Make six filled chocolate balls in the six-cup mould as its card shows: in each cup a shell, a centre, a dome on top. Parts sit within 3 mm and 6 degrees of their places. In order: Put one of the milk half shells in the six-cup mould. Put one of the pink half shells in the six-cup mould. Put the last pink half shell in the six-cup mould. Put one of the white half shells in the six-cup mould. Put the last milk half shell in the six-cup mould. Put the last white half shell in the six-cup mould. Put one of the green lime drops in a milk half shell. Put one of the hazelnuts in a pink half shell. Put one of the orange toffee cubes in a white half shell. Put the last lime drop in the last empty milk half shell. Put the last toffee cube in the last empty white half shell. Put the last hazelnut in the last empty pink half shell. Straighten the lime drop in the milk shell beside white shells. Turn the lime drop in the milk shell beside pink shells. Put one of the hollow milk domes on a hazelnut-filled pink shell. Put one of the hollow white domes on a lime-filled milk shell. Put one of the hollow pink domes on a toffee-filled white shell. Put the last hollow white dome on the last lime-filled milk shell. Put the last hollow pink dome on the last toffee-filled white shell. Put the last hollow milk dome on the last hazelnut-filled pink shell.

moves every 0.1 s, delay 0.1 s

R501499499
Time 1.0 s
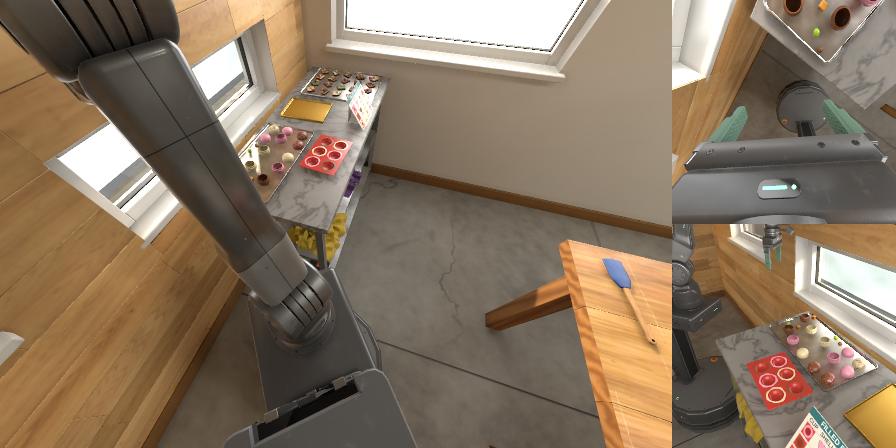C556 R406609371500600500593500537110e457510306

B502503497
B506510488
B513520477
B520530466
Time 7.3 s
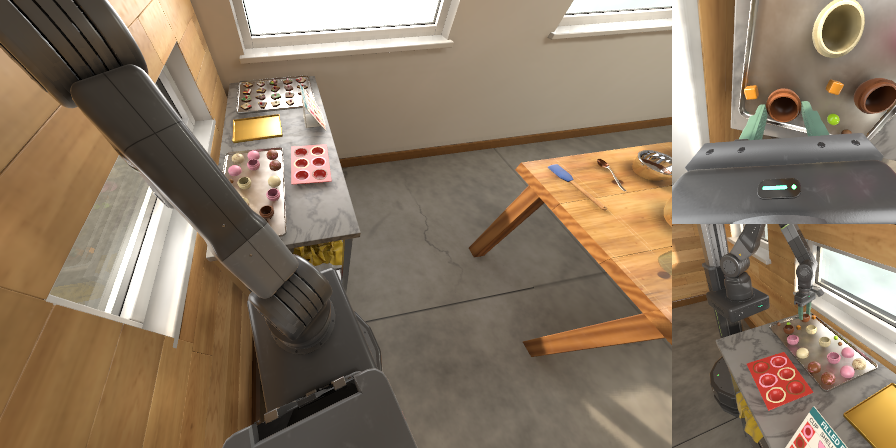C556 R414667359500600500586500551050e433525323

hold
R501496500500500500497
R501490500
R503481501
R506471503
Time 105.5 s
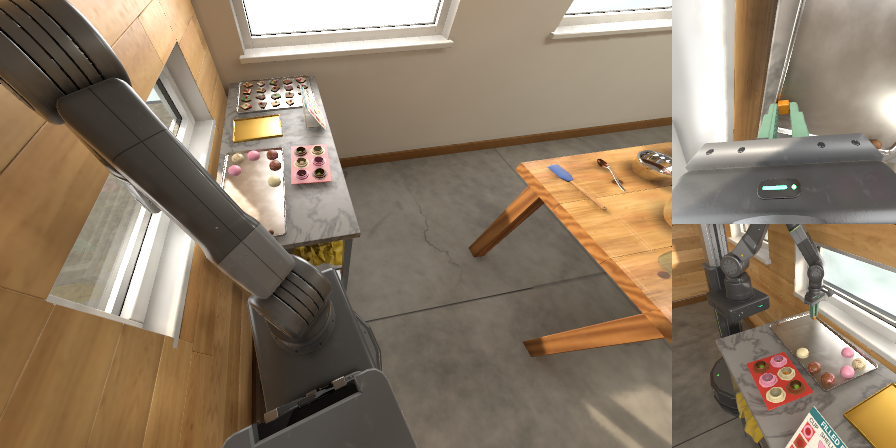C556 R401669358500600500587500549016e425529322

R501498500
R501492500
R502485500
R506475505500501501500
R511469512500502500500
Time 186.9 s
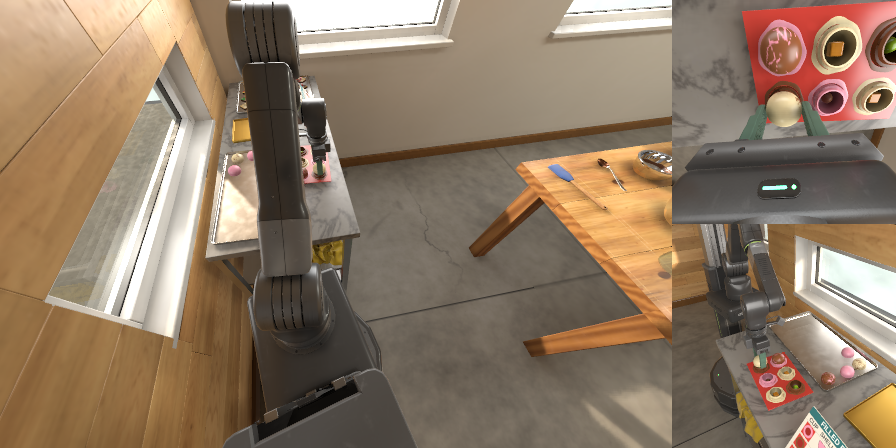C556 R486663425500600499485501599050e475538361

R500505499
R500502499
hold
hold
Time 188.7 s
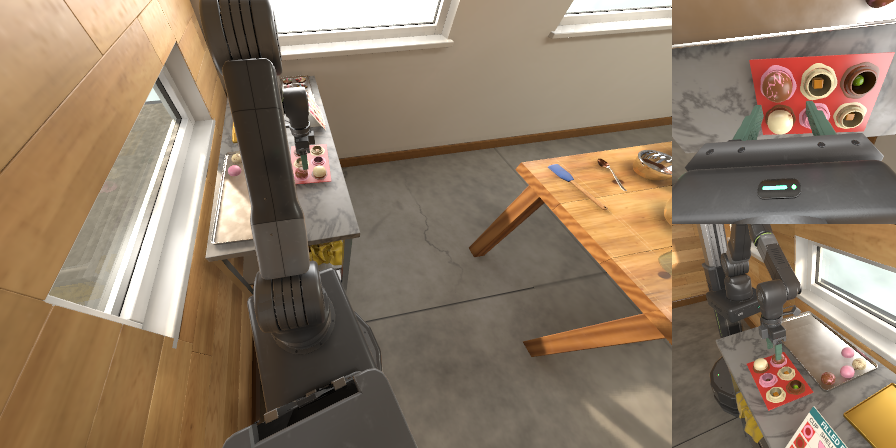C556 R470655427500600500485500599062e467535357

R448499504
R448500503
R448500503
R448499503
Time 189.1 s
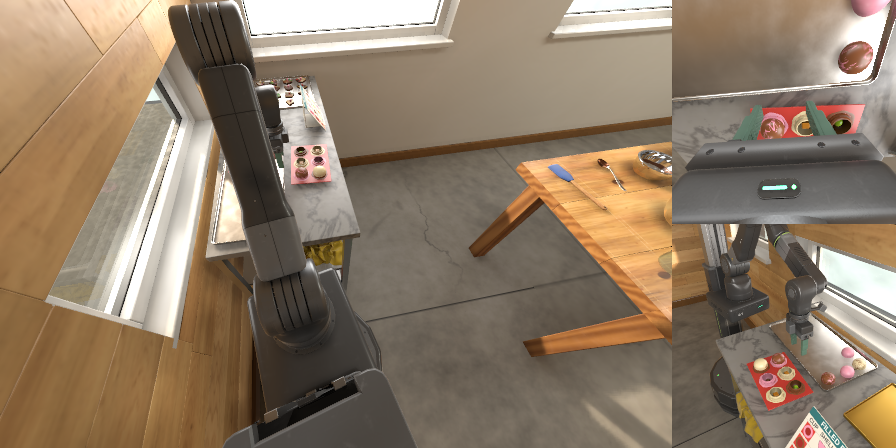C556 R447655428501600499485501599062e455538357

R449499503
R449499504
R449499504
R450500503
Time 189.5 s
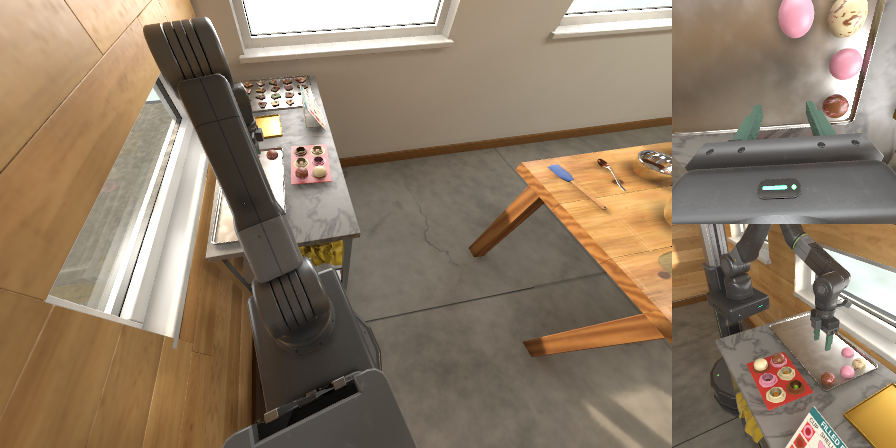C556 R424655430501600500485501599062e444543357

R452503503
R459507503
R469511502
R481513501
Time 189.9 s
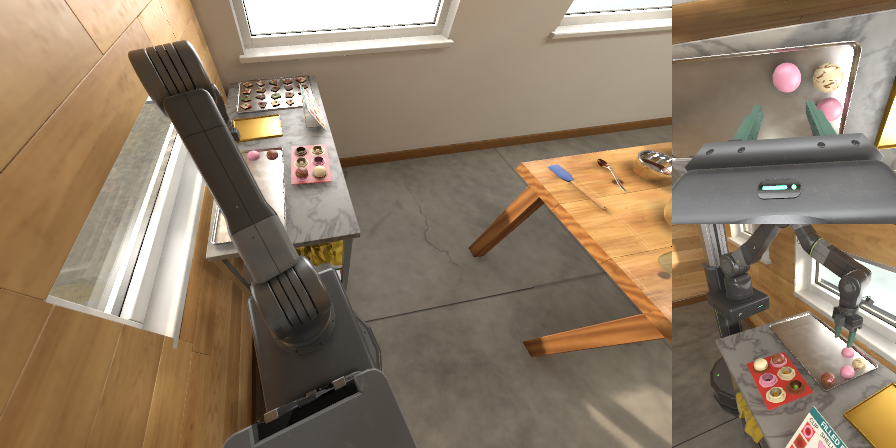C556 R403656432501600499485501599062e433551358

R492512500
R499508499
hold
hold
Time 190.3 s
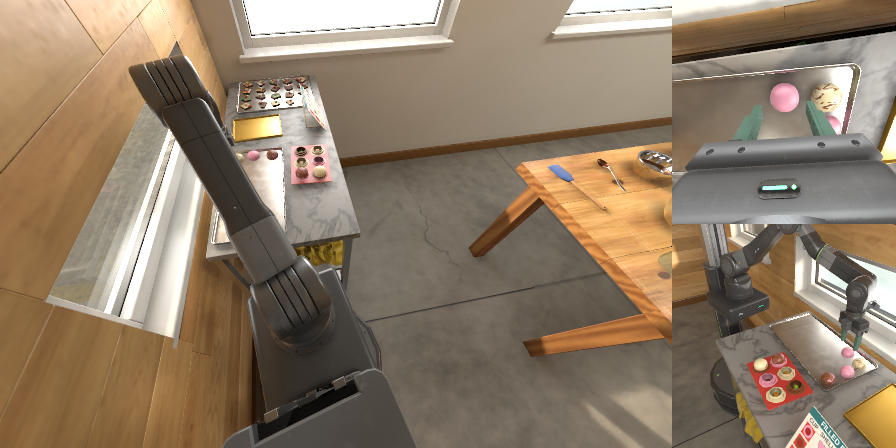C556 R398662432501600499485501599062e429556359

hold
hold
R502499500
R503499500
hold
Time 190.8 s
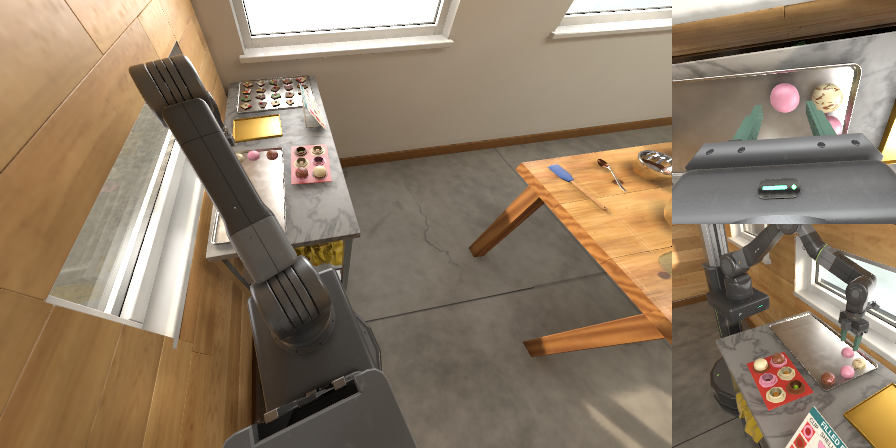C556 R398662432500600500485500599062e429555359

hold
hold
R500504500
R500510500
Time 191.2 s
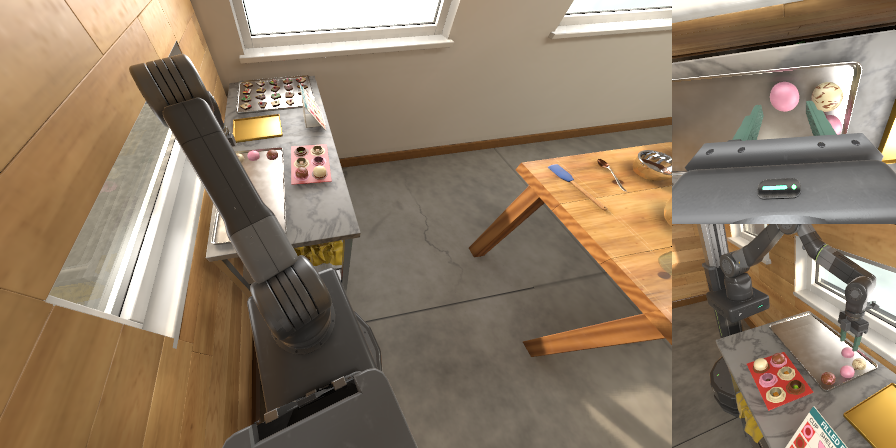C556 R398662432500600500485500599062e430555359

R500514500
R501515500
R501515500
R501512499
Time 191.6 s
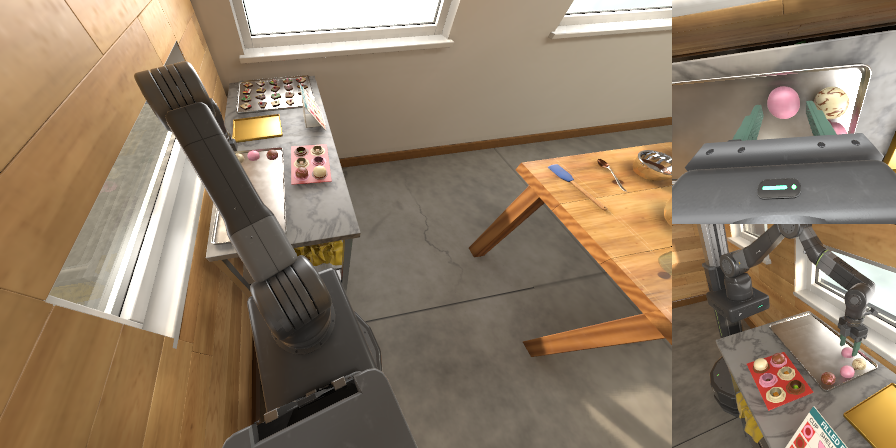C556 R398668433500600500485501599062e428559361

R501508499
R501505499
R500503499
hold
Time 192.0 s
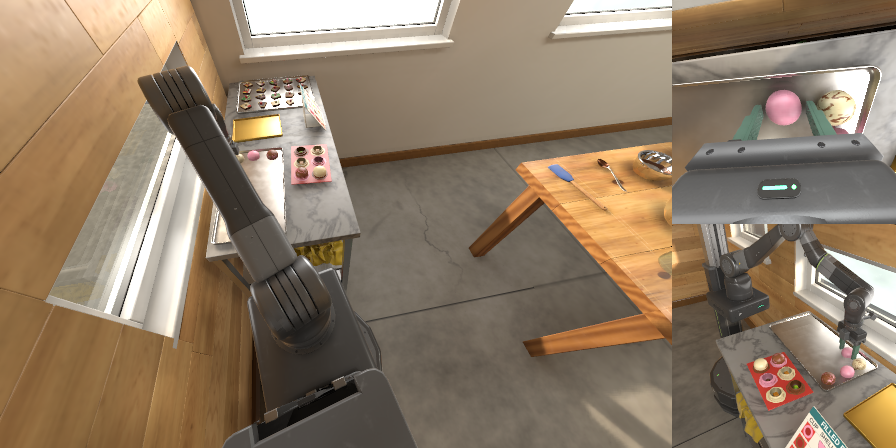C556 R398672433500600500485500599062e428561362

hold
R501498500
R501498500500500501486
hold
hold
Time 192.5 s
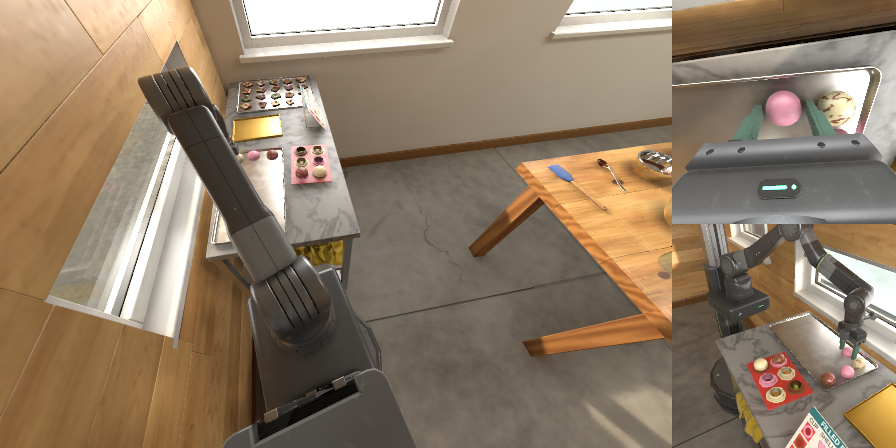C556 R398672433500600500485500599062e428561362

hold
hold
hold
hold
R501494499
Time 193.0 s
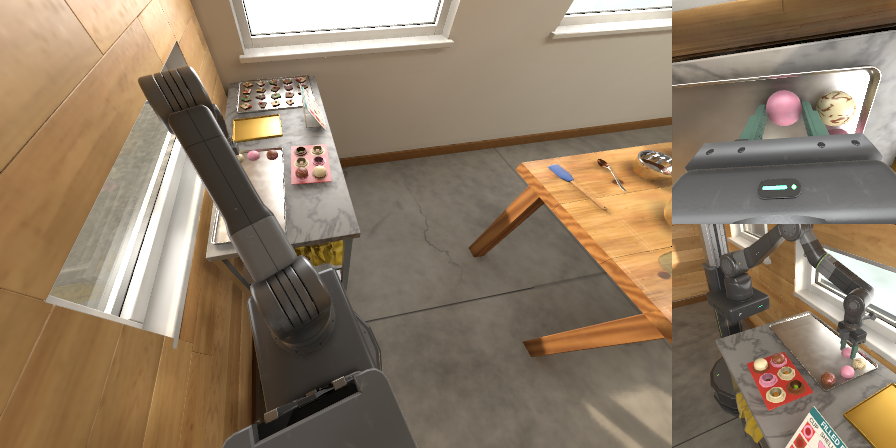C556 R398672433500600500485500599050e428561362

R501486499500499500500
R502475499500498500500
R505466500500496500500
R517462502500494500500
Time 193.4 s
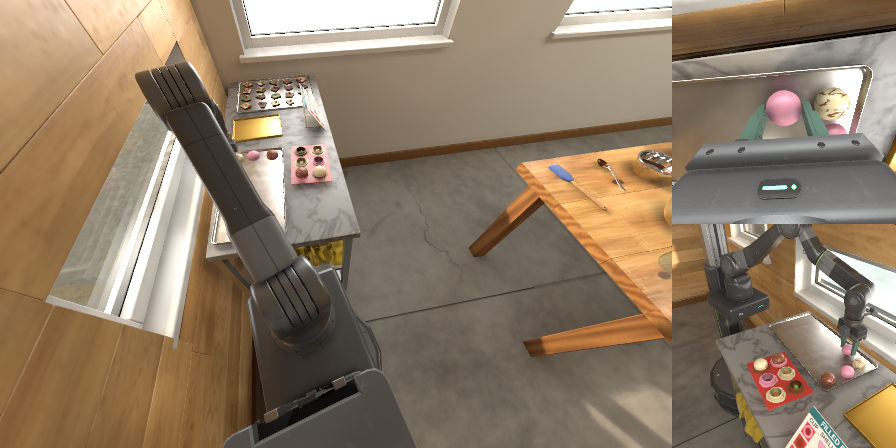C556 R398666432500600499483500599050e429558360

R529465503500493500500
R540476504500492500500
R548488505500492500500
R551495506500492500500
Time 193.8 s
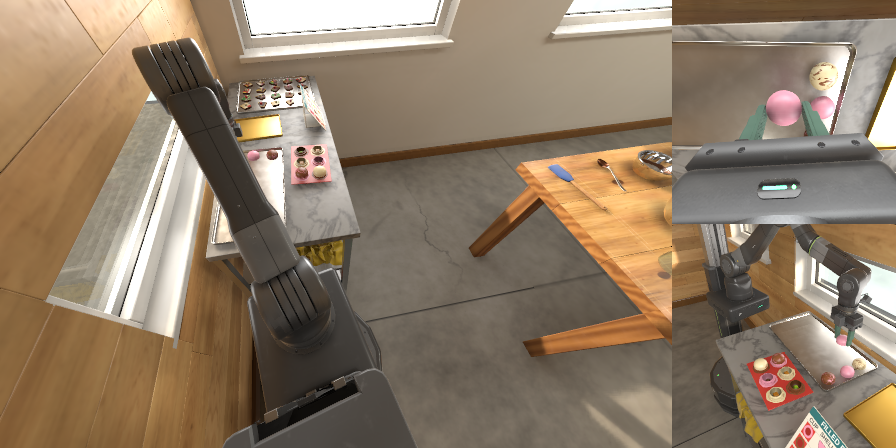C556 R410652434500600500473500596050e437548358

R551498506500492500500
R551499505500492499500
R551499505501491499500
R551499506501491500500
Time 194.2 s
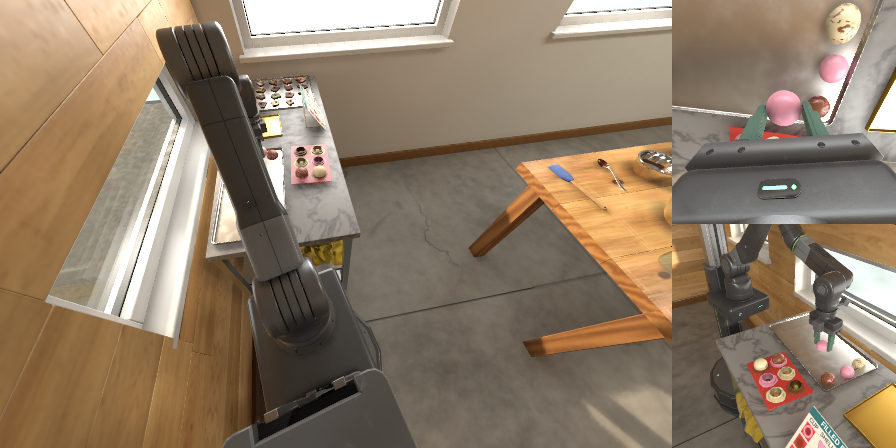C556 R432651437500600499461501592050e448544360

R550499506500492500500
R548500505500492500500
R545502504500492500500
R537504503500494499500
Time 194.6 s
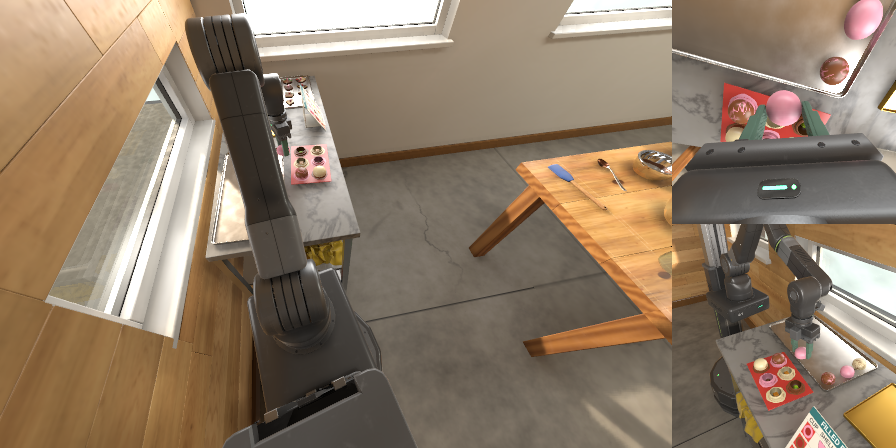C556 R454652440499600500449500586050e459542362

R528506503500496499500
R516508501
R506508500
R501505499
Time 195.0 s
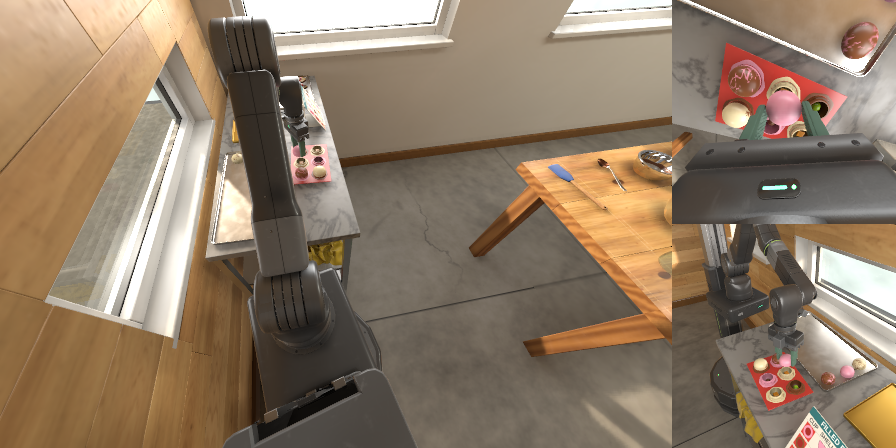C556 R466654441500600500444500583050e465543365

hold
hold
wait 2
R499499499
R498499499
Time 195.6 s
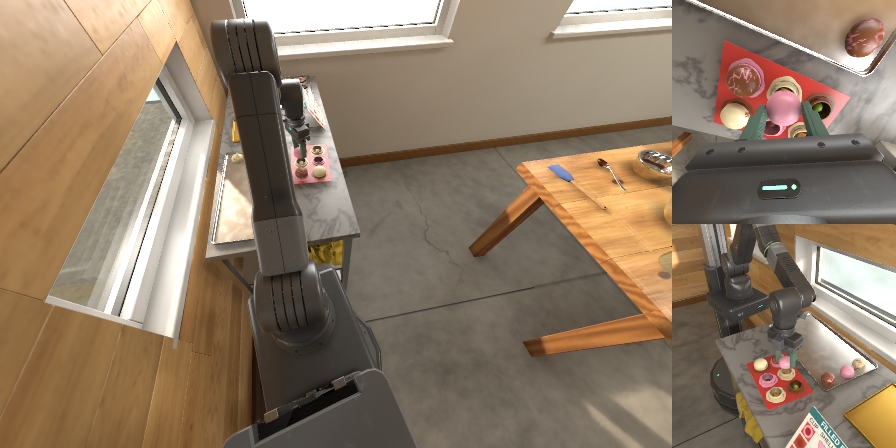C556 R467656441500600500444500583050e465544365

hold
hold
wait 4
R500504499
R500509499
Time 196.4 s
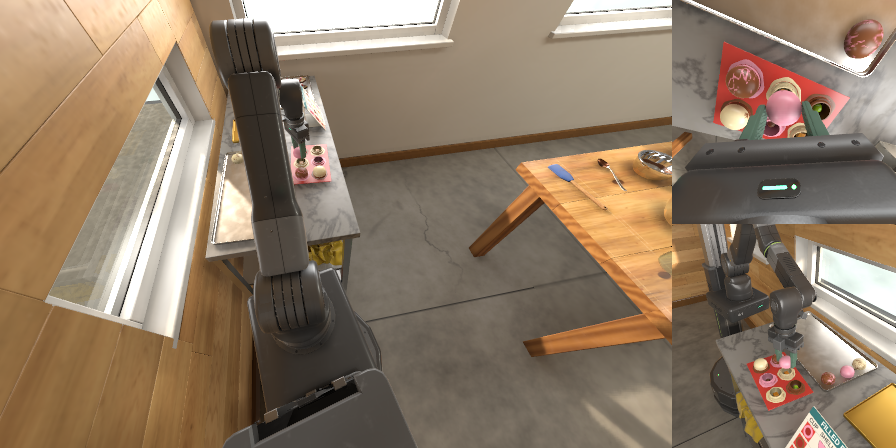C556 R466656441500600500444500583050e465544365

R500513499
R500514499
R500514499
R500512499
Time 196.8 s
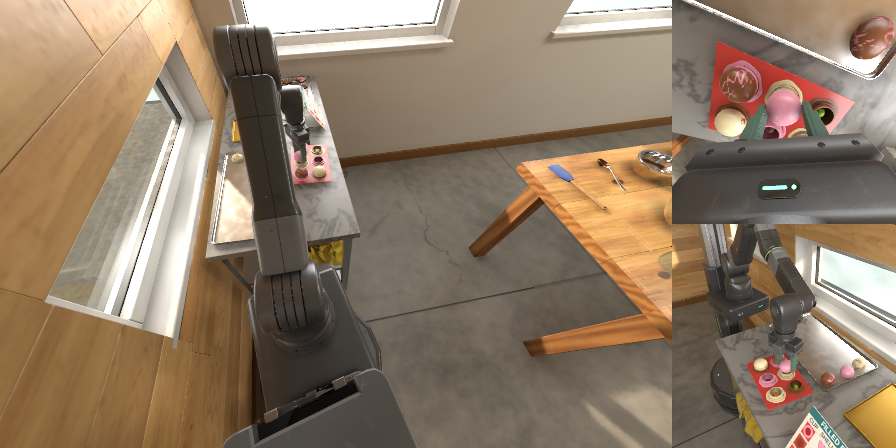C556 R466661441500600500444501583050e465546367

R500508499
R500504499
R500502499
hold
